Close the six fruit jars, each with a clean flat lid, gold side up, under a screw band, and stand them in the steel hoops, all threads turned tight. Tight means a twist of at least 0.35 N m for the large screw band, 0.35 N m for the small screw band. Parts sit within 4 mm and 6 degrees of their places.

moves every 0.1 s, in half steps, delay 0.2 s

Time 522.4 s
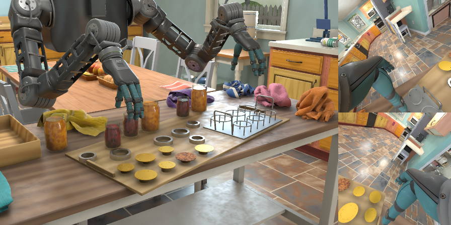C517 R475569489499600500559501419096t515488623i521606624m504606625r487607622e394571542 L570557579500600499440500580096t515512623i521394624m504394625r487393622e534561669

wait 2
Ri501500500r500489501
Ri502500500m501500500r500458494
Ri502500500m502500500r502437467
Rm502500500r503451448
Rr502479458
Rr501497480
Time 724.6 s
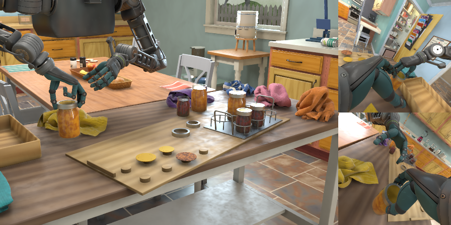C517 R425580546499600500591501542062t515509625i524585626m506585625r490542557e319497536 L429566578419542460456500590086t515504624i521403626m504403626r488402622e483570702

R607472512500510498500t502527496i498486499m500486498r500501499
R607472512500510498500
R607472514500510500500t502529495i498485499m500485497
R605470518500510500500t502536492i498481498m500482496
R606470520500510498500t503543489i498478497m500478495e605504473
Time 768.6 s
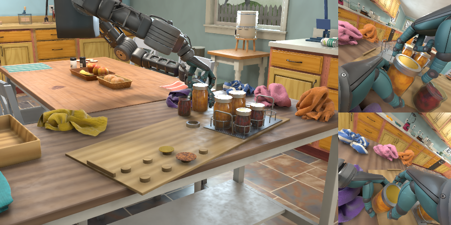C517 R536589650500600500600500504083t511499624i524597625m507597625r490541561e496526559 L535607651479553418403500524091t514506624i521400625m504400626r488402621e443560733

Rt502501500r500500503
R500500500i500499500 Lt500499500
hold
hold
R500508502t500512500i500489500m500488500e505494503 L504490516
R503516504e503500506 L509478533
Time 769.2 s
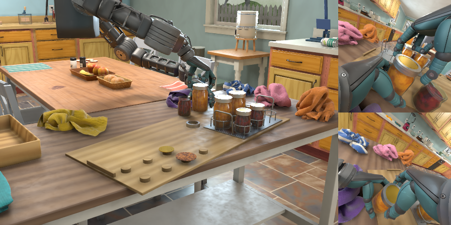C517 R536589650500600500600500504078t515500624i524593626m507593625r490540566e496526559 L535607651479553418403500524086t515504624i521402625m504402626r488402621e443560733

R505512503t500511500i500495500m500489500 L513466553
Rt501506500m500499499 L515460563e502482546
Rt503525498i499492500m500492498r500501498 L512466557e501484540
Rt504541492i499482498m499484496r500500497 L510474541e500488526
Rt504544490i499480498m499481496r500500497 L502486518500500500500
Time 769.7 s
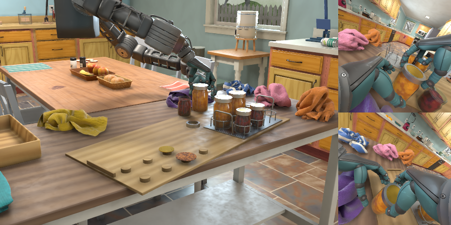C517 R537590650500600500600500504064t514507624i524586626m506585625r490540565e497526560 L539598664480553418403500524086t515504624i521402625m504402626r488402621e444557742

R498504502t505546488i498476497m500477495r500500497 L501496506
Rr500500497
R500502502r500500497
R498488502t505545488r500501497
R500468502t504542489i498478497m500479495r500501497
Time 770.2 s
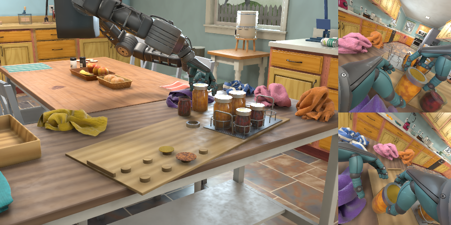C517 R536591650499600500600501504061t514509624i524585625m506585625r490540560e497526560 L539597666480553418403500524086t515504624i521402625m504402626r488402621e444556744

R504434501t503534493i499482498m500482497r500501497
R516400498t502528496i499486499m500485498e511458488
R537386489t502527496i499487499m500486498r500501499
R558398478500498498500t502526496
R579430469t502529495i498486499m499485497r500501499
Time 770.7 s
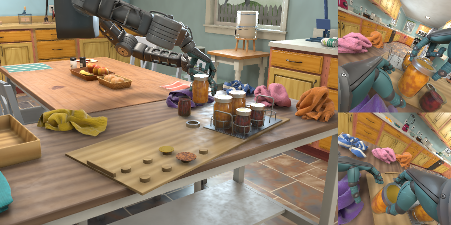C517 R539574650500600500600500504062t515509625i524585626m507585626r490542556e498519558 L539597667480553418403500524086t515504624i521402625m504402626r488402621e444556744

R596462463500496500500t502533494i498484499m499483497
R604480462502496500500t503539491i498480498m499480495e499484490
R606486461502496498500t503542490i499479497m500479495e501484496
R604490462502496498500t503542489i499478497e507488507
R604496462i498479497e508494511
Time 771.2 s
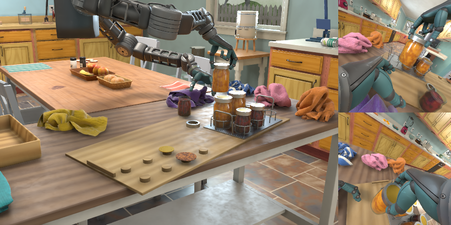C517 R566565639500600500600500508061t515509625i524585626m506585625r490543555e499514555 L539597666480553418403500524086t515504624i521402625m504402626r488402621e444556744

R596516463500496498500t503540490i498480497e511502519
R584536468500496498500t503537492i498481498m500481496e509510523
R554550480t502534493i499483498m500482496e507516521
R525548493502498498500t502531495i499485499m500484497e502516512
R508530499t502528496i499486499m500485497e499512504
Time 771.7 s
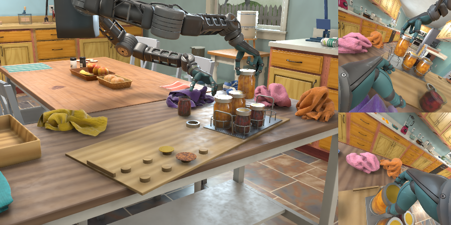C517 R586573631499600500599501510061t515509625i524585626m507585625r490543555e501515560 L539597666480553418403500524086t515504624i521402625m504402626r488402621e444556744

Rt501526496i498487499m500486497e500502500 L502498500
Rt501525497i498488499m499488498
R502490500500500500500t502531495i498485499m499485497
Rt503540491i498481497m499480495
Rt504544488i498478497m500478494
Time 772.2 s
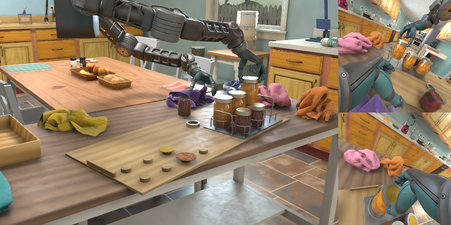C517 R587578630500600500599500511062t515509625i523585626m506585626r490543555e501517561 L539597666480553418403500524086t515504624i521402625m504402626r488402621e444556744

Rt504545488i499477497m500477494
R504490501t503543489i499479497m500479495 L504500499
Rt503542489
Rt502538492i498482498m500481496
Rt502533494i498484499m500484497
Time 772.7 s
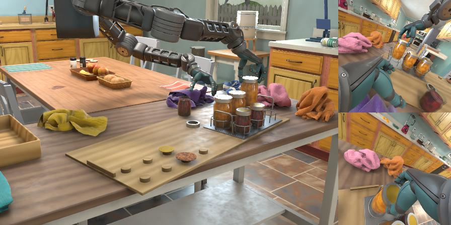C517 R587578631500600500599500511061t515509625i524585626m506584625r490543555e501517561 L539597666480553418403500524086t515504624i521402625m504402626r488402621e444556744

Rt502529495i498486499m500485497
R502494498t501526496i499488499m500487497
R501502494t501525497
R501510494t502530495i499485499m500485497r500500501
R501514496t502536493i498482498m500482496
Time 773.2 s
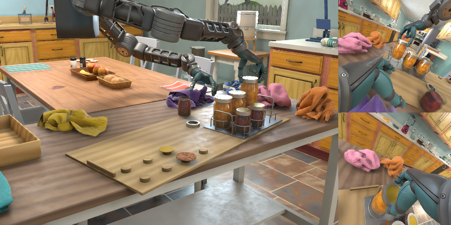C517 R587578630500600500599500511062t514508625i524586626m506585625r490543555e501517561 L539597666480553418403500524086t515504624i521402625m504402626r488402621e444556744

R502510500t503543489i498478497m499479495
Rt504545488i498477497m499478495
Rm499478494
hold
Rt504542489i498478497m500479495
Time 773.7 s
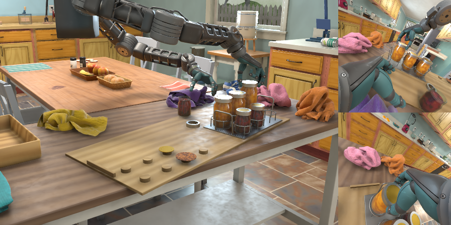C517 R587582630500600500599500511061t514509625i524586626m506584625r490543556e500519561 L539597666480553418403500524086t515504624i521402625m504402626r488402621e444556744

Rt503538492i498480498m500481496
Rt503534493i498482498m500483496
R504490499t502531495i499484499m500485497
Rt502529495i499485498m500486497
Rt502527496i499486499m500487498
hold
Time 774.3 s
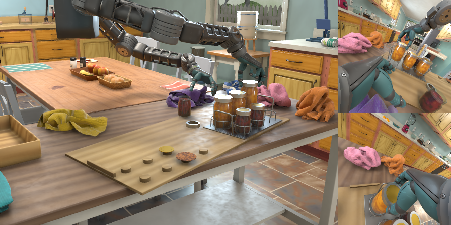C517 R587582630500600500599500511062t514509625i524586626m506584625r490543556e500518561 L539597666480553418403500524086t515504624i521402625m504402626r488402621e444556744

Rt502532495i498484499m500484497
Rt503536493i498482498m500482496
R504496499t504542489i498478497m500479494
R504510499t504544489i498477497
R502524500m500479495
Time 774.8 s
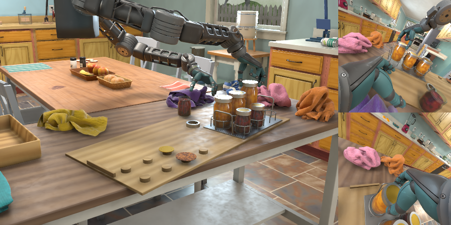C517 R587582630500600500599500511061t514509625i524586626m506584625r490543556e500519561 L539597666480553418403500524086t515504624i521402625m504402626r488402621e444556744

R500526500t504542489i498478497
R502520500t503540490i498479497m500480495
R504506499t503538492i499481498m500482496
Rt503535493i499482498m500483496
Rt502532494i498484498m500484497
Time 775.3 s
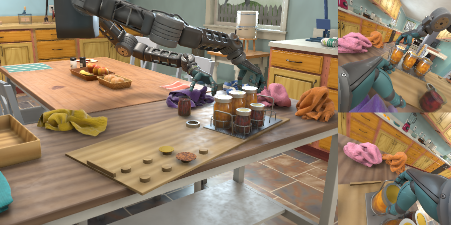C517 R587589630500600500599500511061t514509625i524586626m507584625r490543556e500521563 L539597666480553418403500524086t515504624i521402625m504402626r488402621e444556744

Rt502530495i498485499m499486497
Rt502527496i498486499m499487498
R502494500
R502496500t502529495i499485499m500485497
R502498500t503534493i499482498m500483496
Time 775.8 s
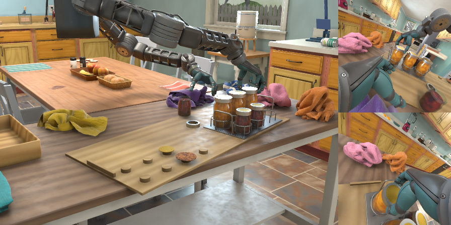C517 R587589630500600500599500511062t514509625i523586626m506585626r490543556e500522563 L539597666480553418403500524086t515504624i521402625m504402626r488402621e444556744

Rt504541490i498479497m500480495
R502496500t504543489i498478497m500479495
hold
Rt504541490
Rt503539491i498480497m500481495 L502498502e508486513
Rt503536492i498481498m500482496 Le516472526
Rt503533494i498483499m500484497 Le520466530
Rt503531495i499484499m500485497 L502500502e520468526
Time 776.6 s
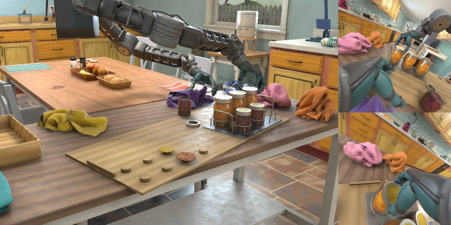C517 R587589630500600500599500511061t514509625i524586625m507584625r490543556e500522563 L539597666480553418403500524086t515504624i521402625m504402626r488402621e446553746

Rt502530495 L502498502e519468522
Rt502531495 L502498502e519466520
Rt502532494 L502498502e518466516
Rt503535493i498482498m499483496 Le518468514
R500502500t501518499i499491500m500491499 L500488500500492498500t500496501i500502501r500503500e509468523
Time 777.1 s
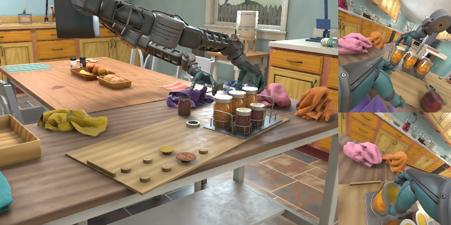C517 R587589630500600500599500511062t515509624i524586626m507585626r490543556e500522563 L539597666479553418403499524086t515504624i521402625m504402626r488402621e451544752

Rt500499500i501500500m501500500 L491470495500482498500t501485502i499508501m500504500e496466541
R500502500t500498500i500502500m500502500 L478462489498474498500t500495501i500502501m500501500
Rt500497500i500504500m500504500 L464464475495472497500t500484501i500508501m500505500
Rt500490499i499511500m500510500r500499502 L455468468494472497500t500507499i500498499m500501500
Rm500510500r500499505 L451470468494472497500t500496500i500502500m500503500e538406515
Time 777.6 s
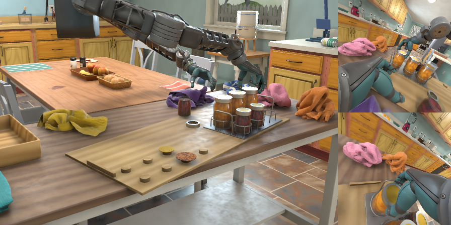C517 R587589630500600500599500511067t514505624i524588626m507587626r490543556e500522563 L535590663494552415400501507072t515493626i521408627m504405626r488405621e452532762

Rt501495500i500503500m500505500r500499505 L440468462494464497500t500511498i500494499m500499500e527438502
Rt501500501i500498500r500499506 L420468446496454499500t500501500i500499500m500501500e513484492
Rr500499505 L404482434496448499500t500507499i500496499m500499500e510532470
Rt500502500r500499504 L402502431494446497500t500495500i500502500m500502500e508576442
R500484498 L419536440492446497500t500487500i500506501m500504500e497608420
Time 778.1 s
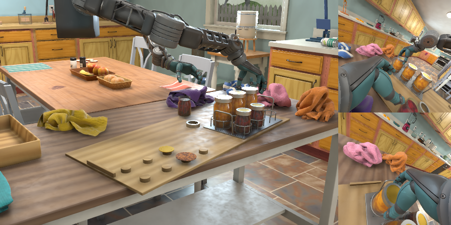C517 R587590630500600500599500511082t515498625i524594626m507595626r490541565e500522563 L515582650532547418406501465077t515498625i521405626m504407626r488405621e458522761

R500462498 L448578461492446497500t501483500i500509501m500505500e481624406
R484446488500492500500 L475588477494452497500t500508499i500498499m500497500e466614412
R458442471500478500500 L490568489495462497500e455592434
R431458451500460500500 L495540495496476499500e462558461
R409486438500444502500 L498518498e482526484
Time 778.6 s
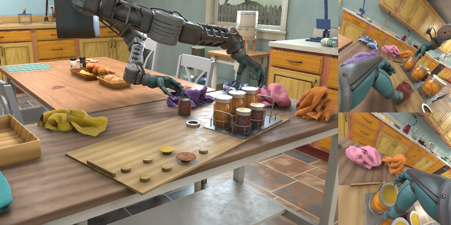C517 R581578625501600500597500522081t515499624i524594626m507595626r490540566e498517555 L506599643564543436429500429076t515498625i521407626m504406626r488405621e452549741

R399504429500434502500
R397508427500432502500 Lt500501500
R401508425502434500500
R407508426502436500500 L500500500
R413508425500436502500
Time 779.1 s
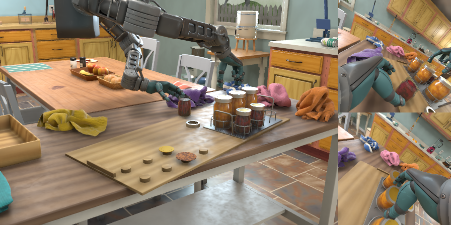C517 R557578608501600500572500569081t515499624i524594626m507595626r490540566e477509530 L506600643565542437431499428080t515501624i521406625m504406626r488405621e450552739

R417506425500438502500
R418506420500438502500
R419508412500434502500
R420510406502432502500
R424508401502432502500
